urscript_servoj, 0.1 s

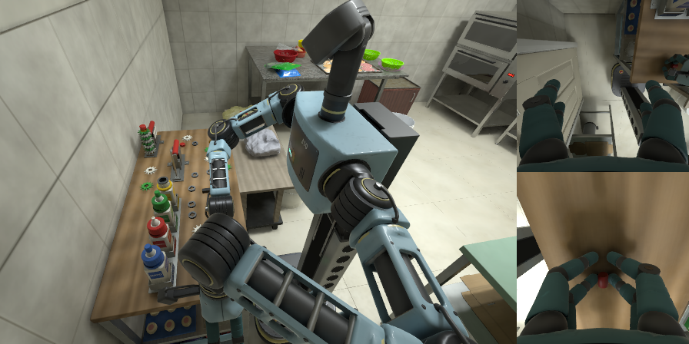R joints 64 8 -95 93 63 -83 93, 351 56 876, 0 0 -100, 100 -7 0, 10, tips 19 -13 131, 19 13 131, -19 15 132, -19 -15 132. L joints 106 86 -88 125 -79 104 -50, 362 342 1140, 0 0 -100, 0 -100 0, 112, tips 19 66 131, 19 -66 131, -19 -66 131, -19 66 131. Torso joints 782. Base. Camera 350 501 1628, -17 -73 -66, -98 18 5
servoj([1.1106, 0.1354, -1.6644, 1.6317, 1.0992, -1.4513, 1.6162]) # right
rq_move(231) # right
set_thumb([0.019, -0.013, 0.131]) # right
set_index([0.019, 0.013, 0.131]) # right
set_middle([-0.019, 0.015, 0.132]) # right
set_ring([-0.019, -0.015, 0.132]) # right
servoj([1.8434, 1.4991, -1.5379, 2.1738, -1.3795, 1.8094, -0.8734]) # left
rq_move(0) # left
set_thumb([0.019, 0.066, 0.131]) # left
set_index([0.019, -0.066, 0.131]) # left
set_middle([-0.019, -0.066, 0.131]) # left
set_ring([-0.019, 0.066, 0.131]) # left
set_torso([0.782])
set_base([0.000, 0.000, 0.0000])

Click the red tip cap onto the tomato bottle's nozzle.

servoj([1.1092, 0.1340, -1.6653, 1.6303, 1.0978, -1.4505, 1.6178]) # right
rq_move(242) # right
set_thumb([0.019, -0.012, 0.130]) # right
set_index([0.019, 0.011, 0.130]) # right
set_middle([-0.019, 0.011, 0.130]) # right
set_ring([-0.019, -0.011, 0.130]) # right
set_base([0.000, 0.000, 0.0001])
